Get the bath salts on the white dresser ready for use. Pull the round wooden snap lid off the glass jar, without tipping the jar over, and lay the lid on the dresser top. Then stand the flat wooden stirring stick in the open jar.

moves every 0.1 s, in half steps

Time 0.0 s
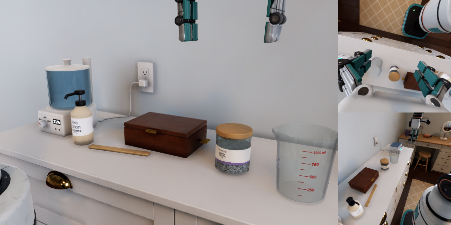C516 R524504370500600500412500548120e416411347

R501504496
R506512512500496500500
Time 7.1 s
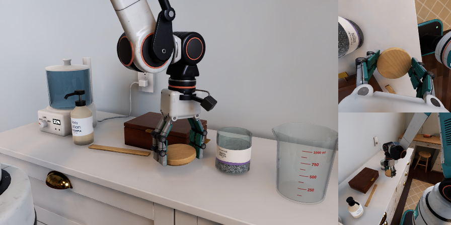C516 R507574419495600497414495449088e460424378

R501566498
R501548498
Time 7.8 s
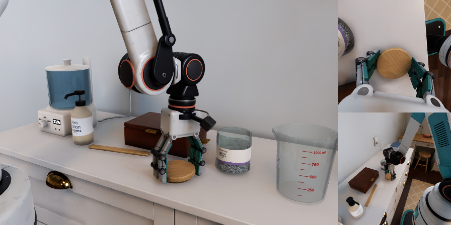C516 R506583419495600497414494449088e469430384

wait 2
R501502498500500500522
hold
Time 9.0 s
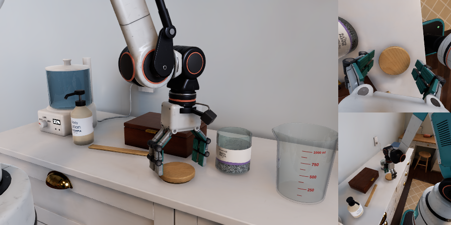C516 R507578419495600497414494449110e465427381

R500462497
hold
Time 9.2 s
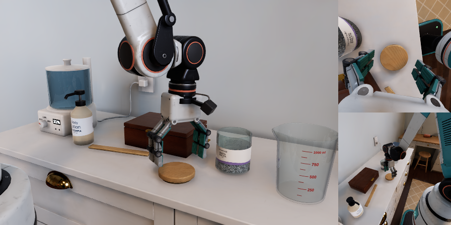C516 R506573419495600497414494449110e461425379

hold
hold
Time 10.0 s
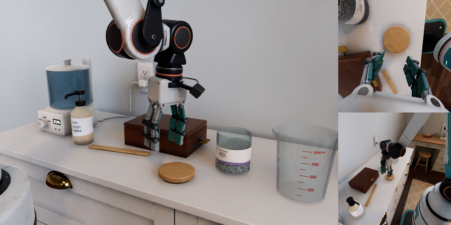C516 R495565430491599505427497432063e451420376

R414476586524454508475
R411476583526452509500
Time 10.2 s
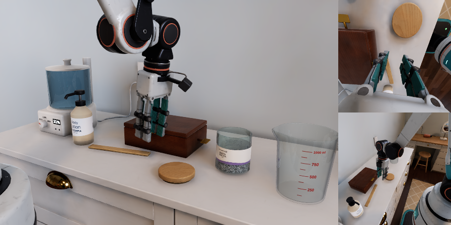C516 R486562440487599511440501420037e447418376

R415478581526454509500
R426502570521460509500
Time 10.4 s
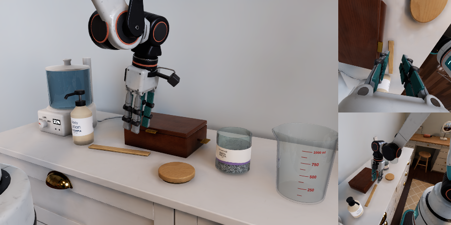C516 R476559450482597517456507411038e444418377

R443528555517468508500
R470538533511482506500
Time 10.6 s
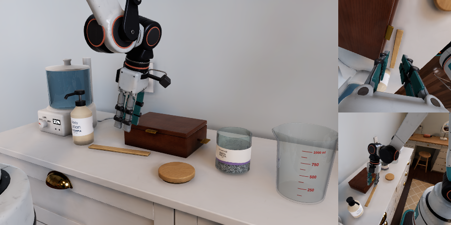C516 R470562456477595520467512406038e445420381

R490534510
R500520497
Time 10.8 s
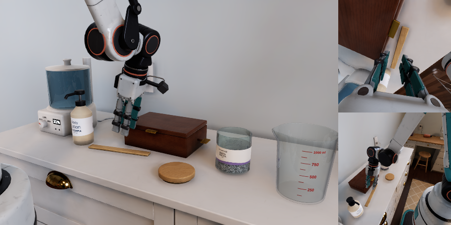C516 R468566458476595521469513406038e447421385

hold
hold
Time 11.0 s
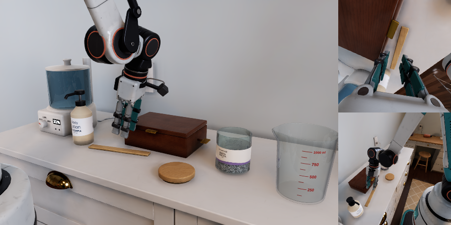C516 R468566458476595521469513406038e447422385

hold
R505502496495500494500
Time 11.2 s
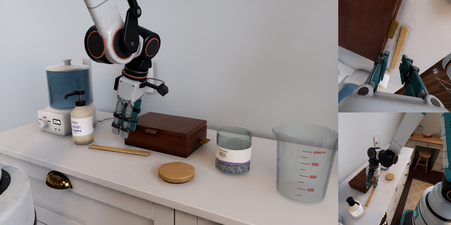C516 R468566458476595521469513406038e448422385

R506504495490502487500
R505506494488504486500
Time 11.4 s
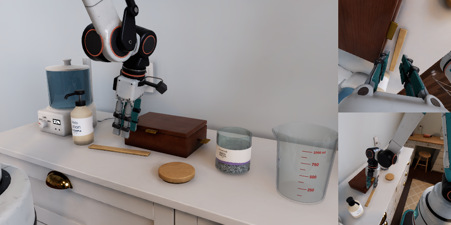C516 R469567457482597517469510406038e446421385

R506506492490504487500
R506504495492502491500
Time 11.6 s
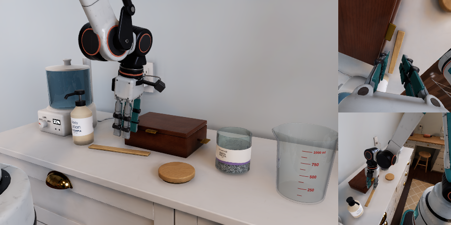C516 R469567457486598513468508406038e445421386

R505502496495500494500
hold
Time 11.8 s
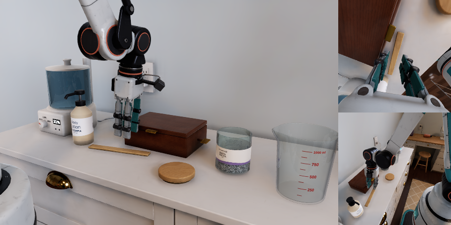C516 R470567457488599511468507405038e444421386

hold
hold
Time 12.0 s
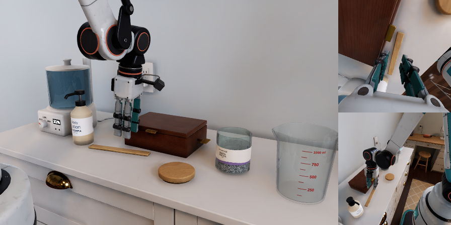C516 R470567457488599512468507405038e444421386

R500522497505500504500
R498542499508498506500
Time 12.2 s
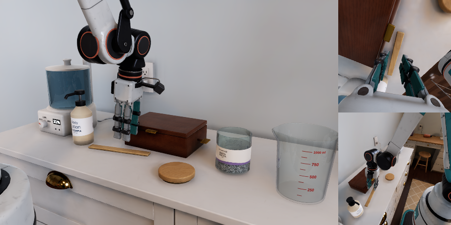C516 R469570456487598514468509406038e445422387

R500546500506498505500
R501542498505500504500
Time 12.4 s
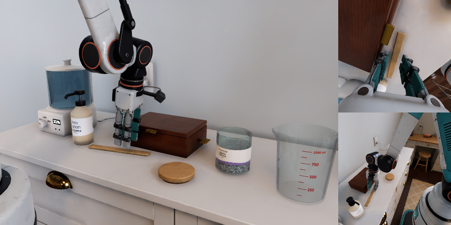C516 R469575457485598516469511406038e449425391

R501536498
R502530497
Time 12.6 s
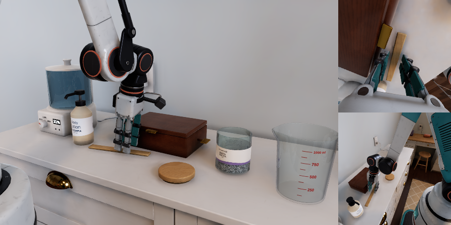C516 R469579457485597517468511406038e451427394

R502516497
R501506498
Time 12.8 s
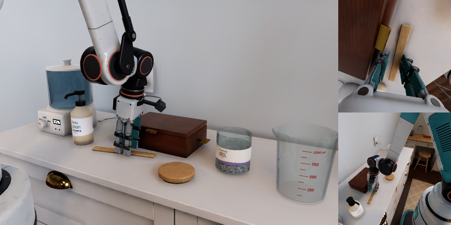C516 R469580457485597517468511406038e452429396

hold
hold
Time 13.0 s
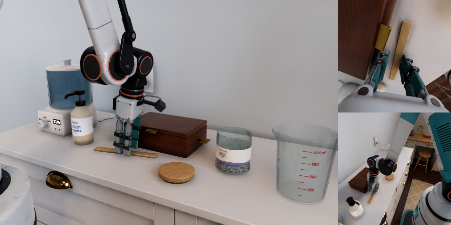C516 R469580457485597517468511406038e452429396

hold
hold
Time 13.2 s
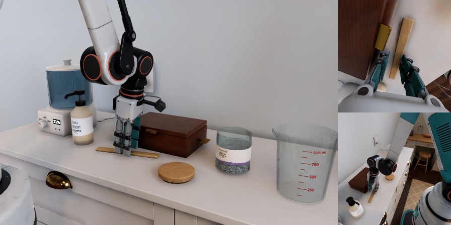C516 R469580457485597516468511406038e452429396

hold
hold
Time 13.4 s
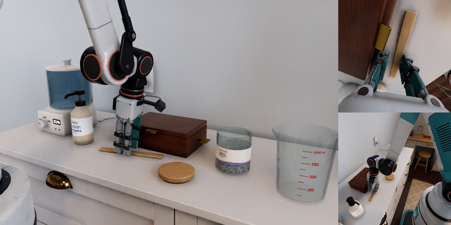C516 R469580457485597516468511406038e452429396

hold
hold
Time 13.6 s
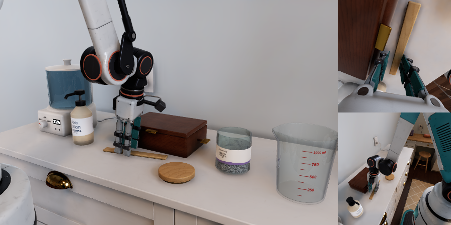C516 R469580457485597516468511406038e452429396

hold
hold
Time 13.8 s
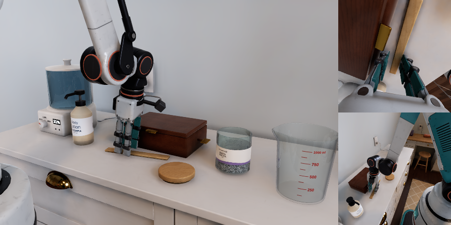C516 R469580457485597516468511406038e452429396

R502480497
R501460496
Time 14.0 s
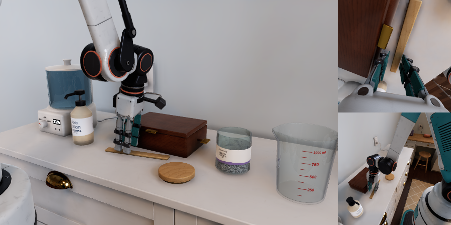C516 R469577457485597516469511406038e451427395

R499470489502496501500
R498494486502494501500
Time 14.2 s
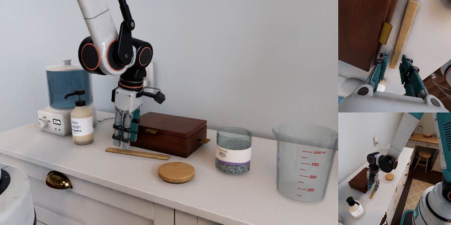C516 R469574455484597517470511405038e449425391

R502514491500496500500
R502526497
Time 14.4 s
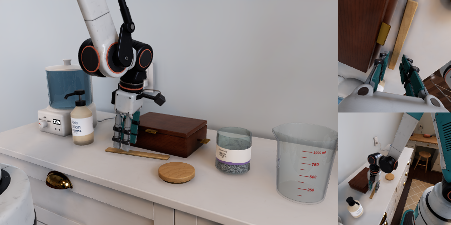C516 R469576455484597516471511405038e450425392

R501528498
R500522497
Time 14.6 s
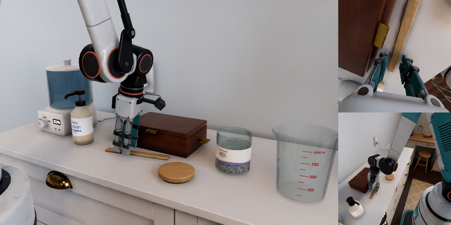C516 R469579455484597516471511405038e451427394

R501512496
hold
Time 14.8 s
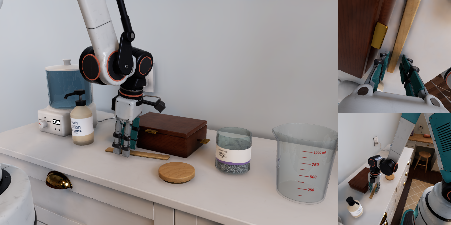C516 R469580455484597516471511405038e452428395

hold
R501502498
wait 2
R502502497500500500462
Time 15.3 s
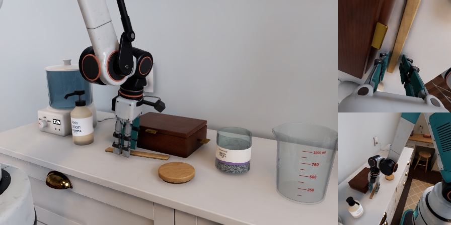C516 R469580455484597516471511405038e452428396

hold
hold
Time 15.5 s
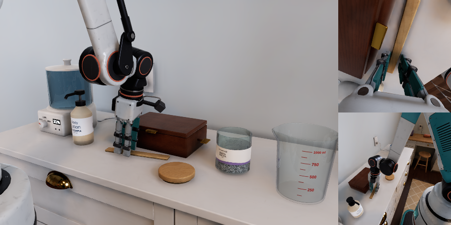C516 R469580455484597516471511405023e452428396

hold
hold
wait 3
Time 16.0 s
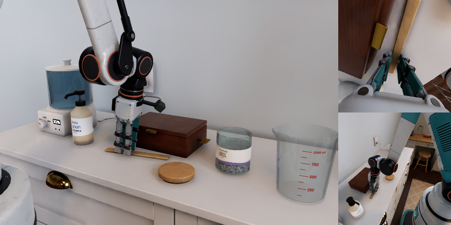C516 R469580455484597516471511405023e452428396

R490490497500506500500
R478482493500514500500
